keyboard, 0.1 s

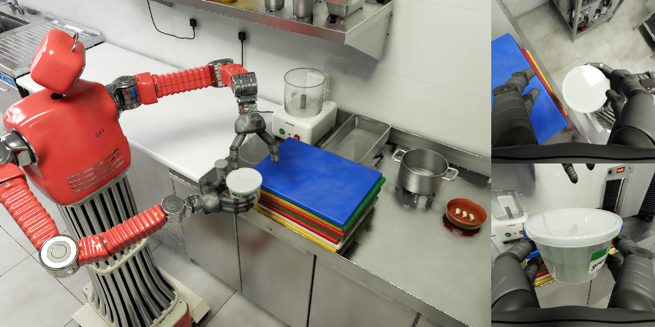R -47 902 948, 91 9 41, 41 0 -91, 97, tips 18 -56 147, 18 57 147, -18 54 147, -18 -52 147. L -3 787 957, 11 84 -53, -95 -7 -31, 115, tips 19 66 146, 18 -65 147, -18 -65 147, -18 65 147. Camera 1117, -3 64 77, 100 4 0

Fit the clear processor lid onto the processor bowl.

R> d6 w10 x15 middle 0 1 0 L> d4 r2 k4 e1 l1 x1
